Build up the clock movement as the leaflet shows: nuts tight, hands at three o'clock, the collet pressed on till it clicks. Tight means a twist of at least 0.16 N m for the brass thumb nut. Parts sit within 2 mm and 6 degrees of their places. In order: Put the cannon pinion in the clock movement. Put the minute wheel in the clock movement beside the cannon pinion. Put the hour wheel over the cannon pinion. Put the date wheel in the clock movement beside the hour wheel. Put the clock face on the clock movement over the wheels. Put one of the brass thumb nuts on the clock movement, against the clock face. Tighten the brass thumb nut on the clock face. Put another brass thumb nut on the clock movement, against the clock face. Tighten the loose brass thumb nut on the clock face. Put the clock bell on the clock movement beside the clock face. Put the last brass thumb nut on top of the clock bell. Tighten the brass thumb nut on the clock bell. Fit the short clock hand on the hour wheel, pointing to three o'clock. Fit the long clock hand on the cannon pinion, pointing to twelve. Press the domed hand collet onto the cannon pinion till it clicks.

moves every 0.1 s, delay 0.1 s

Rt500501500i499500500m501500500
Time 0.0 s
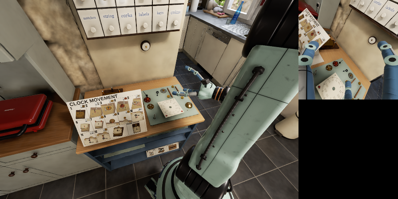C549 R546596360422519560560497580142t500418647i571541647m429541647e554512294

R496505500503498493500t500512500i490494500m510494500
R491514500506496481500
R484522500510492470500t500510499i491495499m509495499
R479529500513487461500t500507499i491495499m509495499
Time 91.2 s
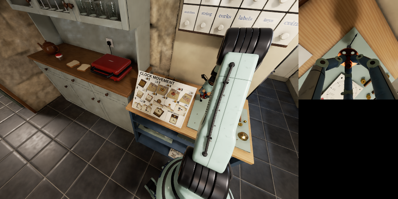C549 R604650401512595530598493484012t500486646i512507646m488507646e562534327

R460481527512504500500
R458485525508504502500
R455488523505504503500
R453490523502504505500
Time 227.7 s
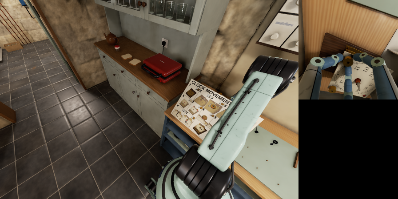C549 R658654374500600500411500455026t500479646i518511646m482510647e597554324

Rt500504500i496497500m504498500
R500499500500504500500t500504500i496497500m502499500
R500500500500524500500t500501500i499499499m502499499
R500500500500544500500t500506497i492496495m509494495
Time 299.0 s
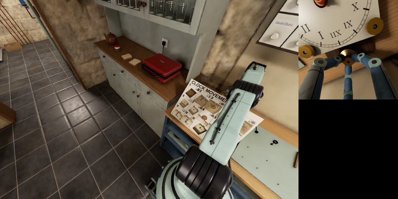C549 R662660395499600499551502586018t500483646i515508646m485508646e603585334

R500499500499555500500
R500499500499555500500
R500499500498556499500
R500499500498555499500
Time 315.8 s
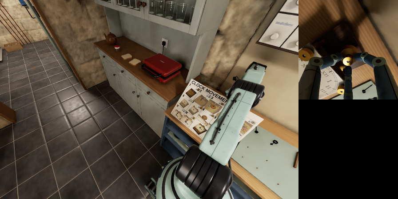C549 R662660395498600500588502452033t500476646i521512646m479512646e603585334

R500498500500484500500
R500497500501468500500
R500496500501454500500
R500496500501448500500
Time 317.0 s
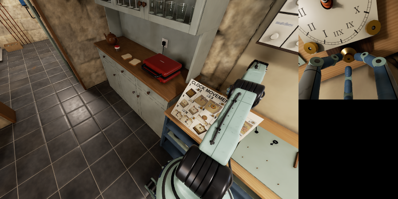C549 R662656395499600500507500600032t500476646i521512646m479512646e603583333

R500501500501446501500
R500501500501446500500
R500501500501446500500
R499502500501446501500
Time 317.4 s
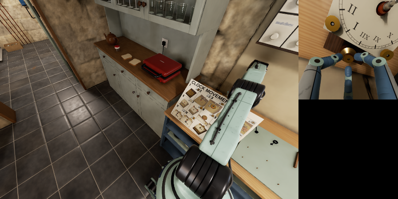C549 R662656395499600499432500574032t500476646i521512646m479512646e603585334

R500504500501446501500
R500504500502446500500
R500505500502446500500
R500504500501446501500
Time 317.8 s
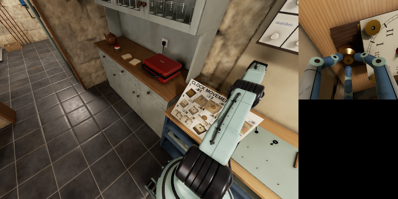C549 R662658395498600499400498499032t500476646i521512646m479512646e603584334

R500505500501451501500
R500503501501468500500
R500501500
hold
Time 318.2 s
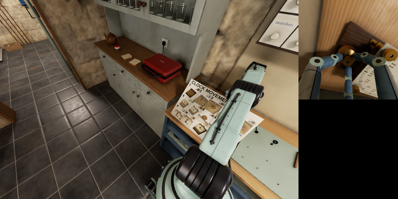C549 R662660395498600499417498445032t500476646i521512646m479512646e603586334

hold
Rt500504500i497498500m504498500
hold
Rt500504500i497498500m504498500
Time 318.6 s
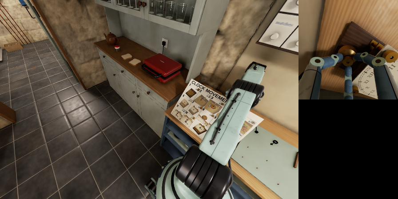C549 R662660395498600499417498445027t500479646i519511646m482511646e603586334

R500499500500500501500t500504500i497498500m504497500
Rt500504500i497498500m500499500
R501500500500504500500t500499500i497498501m499500500
R500501500499524500500t500499500i496498501
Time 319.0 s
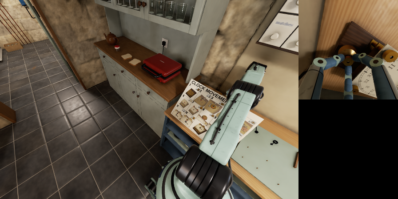C549 R662659395498600499415498447023t500481647i516509646m482510647e603587334

R500501500499544499500i496498500
R500500500499553499500t500504499i496498498m504498499
R499499500498556499500t500510496i489494494m511493495
R500500501498555500500t500514493i482491489m518489490
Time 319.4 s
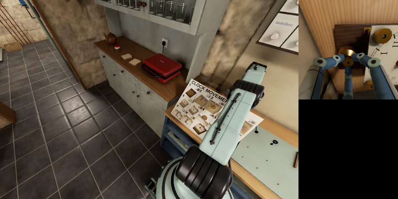C549 R662660395498600499402498519020t500483646i516507647m483510647e603586334

R500500501499556500500t500514493i480491488m519488489
R500499500499556499500
R500499501498556499500t500512494i479493488
R501499501498555499500
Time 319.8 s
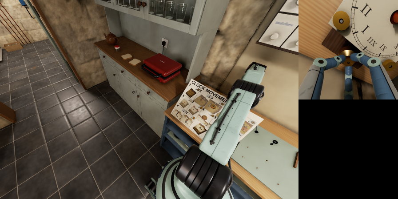C549 R662660395498600499449500586018t500484645i516505646m485510646e603586334

R501499501499555499500m516488490
R501499500499555499500
R501499500499556500500
R502499500498555500500t500513494i479495489
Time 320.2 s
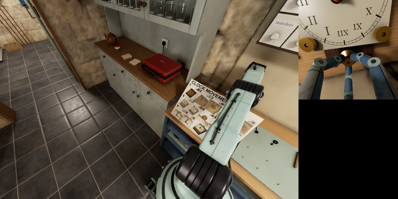C549 R662660395498600499530501595018t500484646i516505646m485509646e603586334

R502499500498555499500
R501499499499556499500
R502499499499555499500
R502499499498555499500
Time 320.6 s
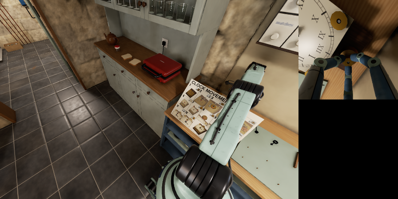C549 R662660395498600499591502541018t500484646i515505646m484509646e603586334

R502499499498556499500
R501499498499556500500
R501499498499551500500
R501499498499532500500
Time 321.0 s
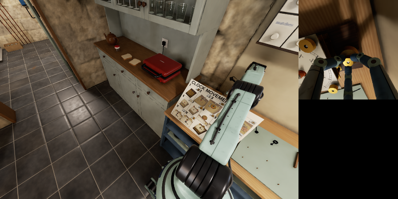C549 R662660395498600500592502460018t500484646i515505646m484509646e603587334

hold
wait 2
Rt500507497i489497496m509495496
Rt500500501i499500500m501500500
Rt500498500i502501500m498501500
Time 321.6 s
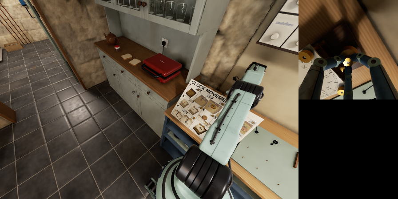C549 R662660395498600500588502452019t500483647i516506647m484509646e603587334

R501500498499500500500t500496499i503502499m497502499
Rt500496499i503502499m496502499
Ri502502500m498501500
hold
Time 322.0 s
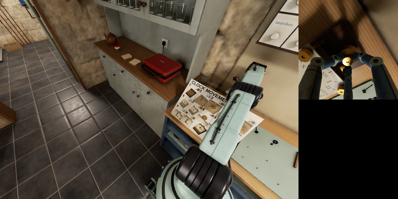C549 R662660395498600499587502451028t500478646i520507646m480511646e603588334

Rt500499500i501503500
R500499501500496500500i501503500m499500500
R500498501501490500500t500499500i501503500
R499498500501477500500m499501501
R500497499501460500500
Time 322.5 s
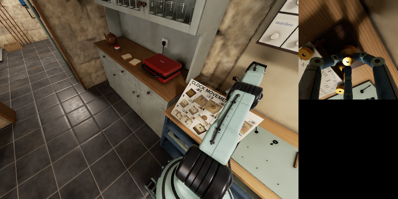C549 R662659395498600499593502462030t500477646i520511646m480511646e603586334

R500497500501450501500i500501500
R500496500501447501500
R500496500502446501500
R500495500502447501500
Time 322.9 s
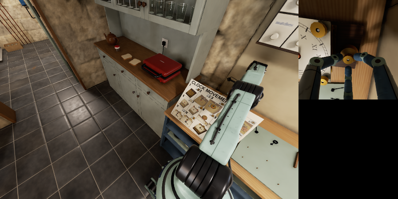C549 R662658395498600499593502537031t500477646i520512646m479512647e603586334

R500497500501447500500
R500499500501446500500
R499500500502447501500
R500500500502446501500
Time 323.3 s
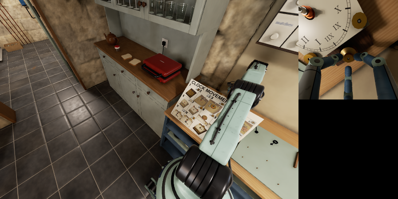C549 R662657395498600499537502593031t500477646i520512646m479512647e603585334

R500500500501446501500
R500500500501447501500
R500500500502446500500
R500501499502447500500
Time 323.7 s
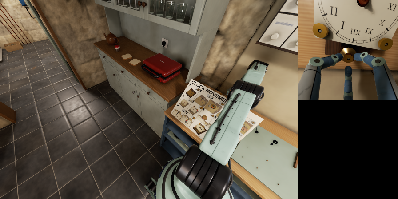C549 R662657395498600499457500590031t500477646i520512646m479512647e603585333

R500501500501447500500
R500503500501446501500
R500504500501447501500
R500505500502447500500
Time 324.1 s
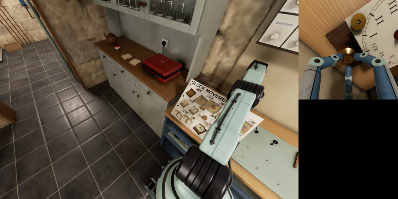C549 R662658395498600499405498530031t500477646i520512646m479512647e603587334

R500505501502447500500
R500504500501447501500
R500504500501458501500
R500502500501480500500
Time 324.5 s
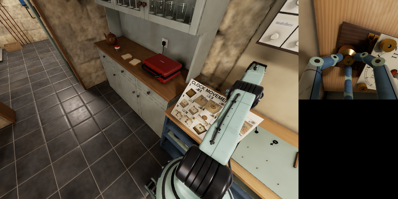C549 R662660395498600499412497453031t500477646i520512646m479512647e603588334

hold
hold
hold
Rt500504501i496498501m505497500
R499500500500501500500
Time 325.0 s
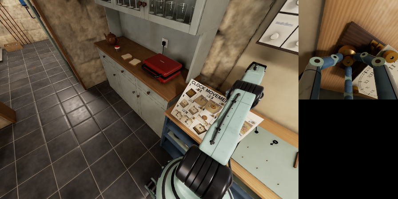C549 R662660395498600499417498445031t500477646i520512646m479512647e603587334

Rt500504500i496498500m505497499
Rt500506500i495497500m505497500
Rt500501500i495497500m505497500
Ri495497500m501500500
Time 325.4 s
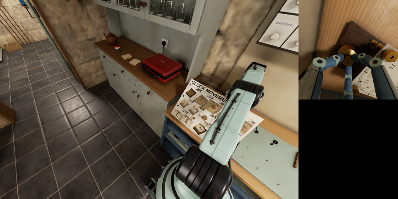C549 R662660395498600499416498445021t500481648i516509647m484509647e603586334

Rt500510495i490494494m511494494
R500501500500503500500t500519490i480489486m521488486
R500501500499519500500t500519491i479488486m522487486
R500500500499536500500t500517492i481490488m520488487
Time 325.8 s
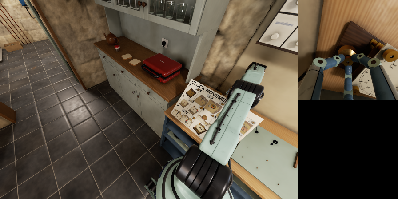C549 R662660395498600499410498457018t500482646i515507646m486509647e603586334

R500499500499543499500t500517491i479490487m521486486
R500499500498545499500t500519490i476490485m523484484
R500499500498545499500t500521489i474488483m525482482
R500499500499546499500t500522488i472488481m526482480
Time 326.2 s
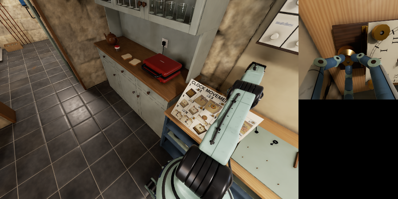C549 R662660395498600499403499523017t500483646i515507646m486510646e603587334

R500499500499545500500m526481480
R500499500499542500500
R500499500499526500500
hold
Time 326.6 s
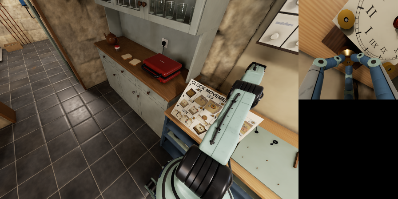C549 R662660395498600499430499572017t500483646i515506646m487510646e603587334

R500499500500501500500t500516492i477493487m518484487
Rt500517492i475493486m519482486
Rt500519490i473492483m522481483
R500499500500503500500t500522488i471490481m525480481
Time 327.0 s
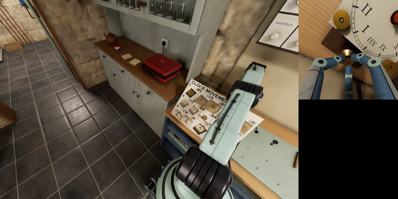C549 R662660395498600499431499572017t500483646i515507646m486509646e603587334

R500499500499519499500
R500499500499534499500i471490481
R500499500499525500500t500519490i473492484m522481484
R500499500500509500500t500515493i477495488m517484488
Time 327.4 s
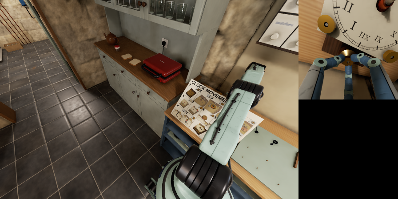C549 R662660395498600499458500591017t500483646i515507646m486509646e603587334

Rt500517491i475494485m519482485
Rt500520490i472493483m522480483
R500499500500502500500t500522488i470491481m524479481
R500499500499511500500
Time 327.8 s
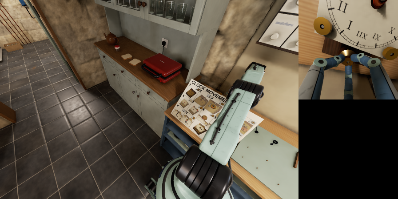C549 R662660395498600499461500592017t500483646i515507646m486509646e603586334

R500499500499518500500i470492481
R500499500500513500500m524479480
R500499499500505500500
hold
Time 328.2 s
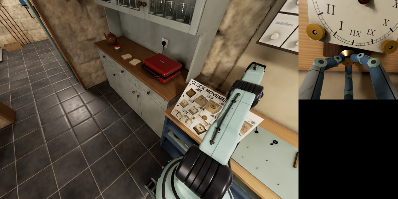C549 R662660395498600499477501597017t500484646i515506646m486510646e603586334

hold
Ri469493480m523478480
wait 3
R500498499500511500500
R500498499500520500500i469494480m523477480
R500499499499515500500
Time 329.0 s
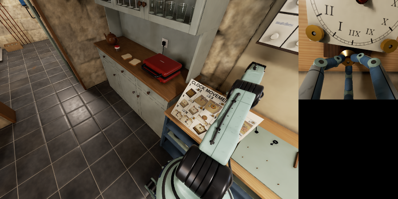C549 R661660395498600499488501599017t500484646i514507646m486510646e603585334

R501499499499506500500
R501499499500502500500
Rt500520489i468495481m523476480
hold
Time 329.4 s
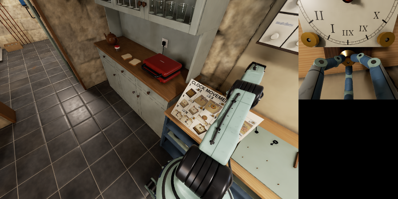C549 R662660395498600499497501600017t500484646i515507646m486510646e603586334

R500499499500502500500
R501499499500511500500
R501498499499519500500i468496481m522475480
R501498499499514500500
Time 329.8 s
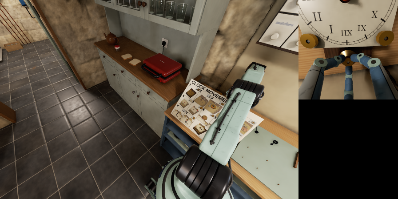C549 R662660395498600499507501600017t500484646i515507646m486510646e603586334

hold
R501499499500502500500
Rt501520489i468498481m522474480
hold
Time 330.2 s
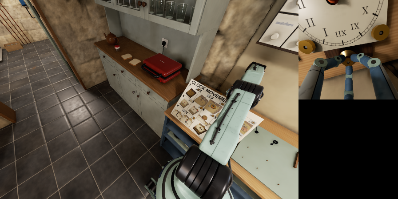C549 R662660395498600499515501599017t500484646i515507646m486511646e603586334

Rt500515492i474495485m520481485
Rt500505498i491499497m506493497
Rt500499500i501501500m499500500
Rt500497500i502502500m497501500
Rt500495500i503503500m495501500
Rt500494500i504505499m493501500
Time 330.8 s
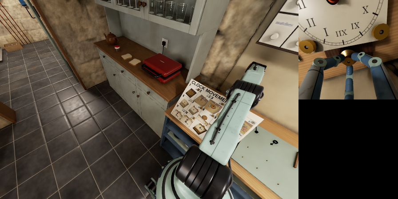C549 R662660395498600499516501599024t500481646i519508647m484513647e603586334

Ri503506499m495500500
Ri502504500
R499498500i500501500
R499489500
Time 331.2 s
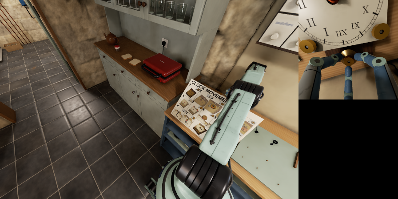C549 R662659395498600499516502599033t500476647i521513646m479513647e603586334

R501479499501500499500
R505478492503500496500
R507483484505500493500
R509487477508500490500
